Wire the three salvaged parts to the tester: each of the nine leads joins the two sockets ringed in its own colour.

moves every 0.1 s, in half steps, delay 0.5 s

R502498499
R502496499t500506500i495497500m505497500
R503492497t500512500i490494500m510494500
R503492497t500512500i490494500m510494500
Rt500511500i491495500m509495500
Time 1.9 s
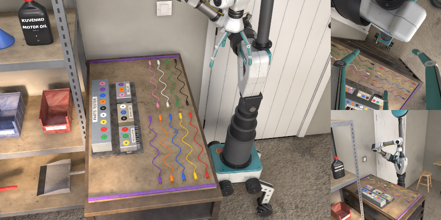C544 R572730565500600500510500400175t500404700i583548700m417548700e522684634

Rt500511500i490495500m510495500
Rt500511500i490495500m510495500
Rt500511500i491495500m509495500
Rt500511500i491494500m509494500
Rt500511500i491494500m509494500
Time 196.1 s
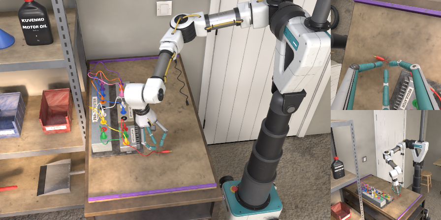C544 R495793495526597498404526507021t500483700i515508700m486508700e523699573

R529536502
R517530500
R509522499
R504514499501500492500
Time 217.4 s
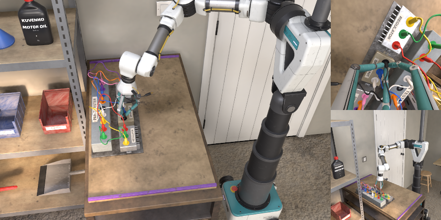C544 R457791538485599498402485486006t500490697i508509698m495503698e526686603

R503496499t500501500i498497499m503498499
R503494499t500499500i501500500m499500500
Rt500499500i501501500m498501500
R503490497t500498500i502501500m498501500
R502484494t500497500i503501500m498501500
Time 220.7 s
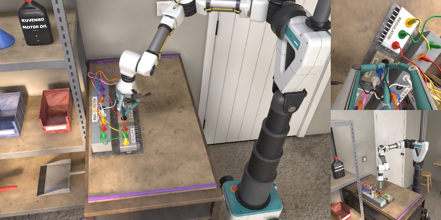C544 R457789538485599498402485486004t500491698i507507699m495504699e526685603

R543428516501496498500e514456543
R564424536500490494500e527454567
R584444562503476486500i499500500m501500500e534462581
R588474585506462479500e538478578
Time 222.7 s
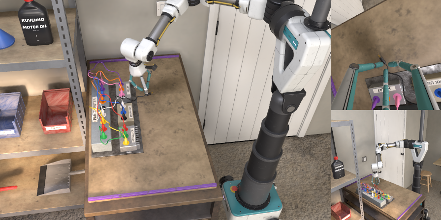C544 R479793583516597519438525426017t500484699i513508699m488507699e533681620

R504496499
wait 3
R492506505500526500500
R483516513500548500500
R496530522500560500500
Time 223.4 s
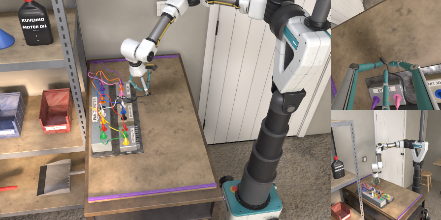C544 R479793583516597520439526425021t500483700i514509700m486508699e533681620

R515538523500552500500
R525538518500534500500
R522534510
R512524502
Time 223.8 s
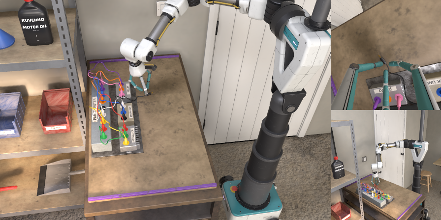C544 R478794584519597518430526433021t500483700i514509700m486508699e532683619

R506518500503502499500
R504512499510500484500e474516448
R508514501517500470500
R506514500517498472500
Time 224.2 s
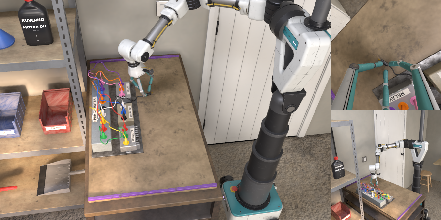C544 R481800587523597513416526452021t500483700i514509700m486508699e534687621

Rt500499500i497498500m502499500
R510504502t500499500i496498500m504498500
R515502505501500498500
R512502507i496498500m504499500
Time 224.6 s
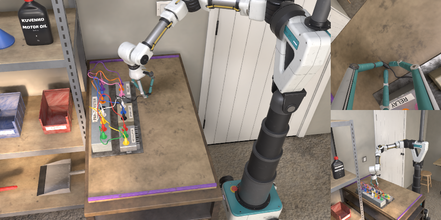C544 R482803588530594517418534454021t500482699i514509700m486508699e531689614

Rt500502500i498499500m502500500
Rt500507498i492496497m508496497
Rt500513496i486493494m514493494
Rt500514495i483491493m516491493
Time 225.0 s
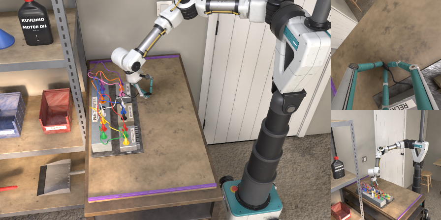C544 R483803588536591521421542455016t500481699i510506699m488506699e529691608

Rt500512496
hold
hold
hold
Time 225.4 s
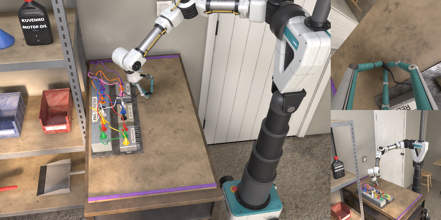C544 R483803588537591521421542455013t500483699i509505699m490505699e529691609

hold
R503492499t500512496i483491492m518491492
R503482499i482490492
R503460499499500504500
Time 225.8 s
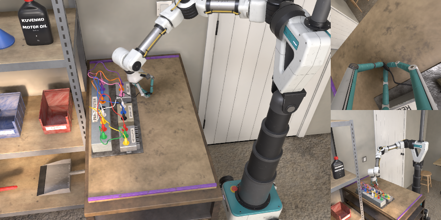C544 R483803588537590521421543455012t500484698i508505699m490505698e529691609

R504436495498502506500t500511497m519491492
R503408480493506512500t500509498i481491492e516444549
R501392462489510519500e524432558
R495392432485514529500
R487406408483516536500
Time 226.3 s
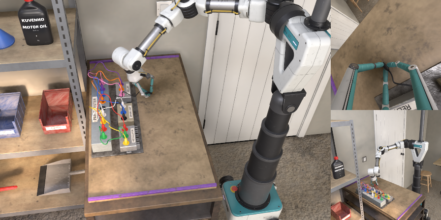C544 R483801589537591521421542455010t500487697i508504698m490504698e529690610

R472424396480520542500i480492491
R452440399479522546500
R430456413480522548500e510488514
R412468427482522551500m520492492e502498505
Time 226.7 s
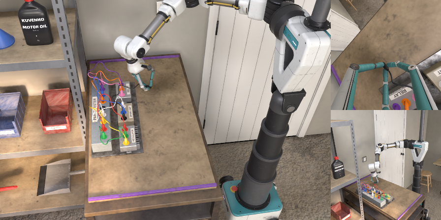C544 R482785583527595514415531457009t500487698i508504698m490504698e533679620

R401478438483522551500e498506499
R394484446486522550500
R393490448487520546500
R391494448491516543500m521493492
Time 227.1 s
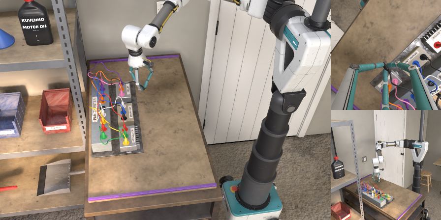C544 R473775565503600501406503466009t500487698i508504698m490504698e535674624

R398502452493514536500e476530455
R411514459495510526500i480493491e472532447
R434526472496506516500e478526454
R457536482e485530465
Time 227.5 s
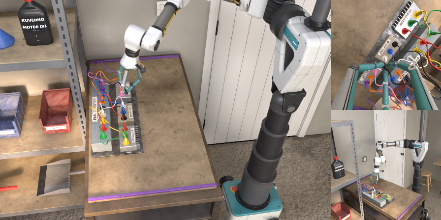C544 R453772555474596495406473480009t500487698i508504698m490504698e534676622

R479526492
hold
Rt500508498i479493491m522493491
hold
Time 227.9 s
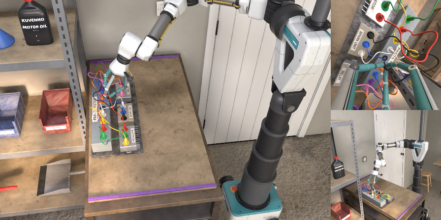C544 R436774548458591494410458487009t500487697i508505698m490505698e530680613

hold
hold
Rt500507498m521494492
R503500499501500504500
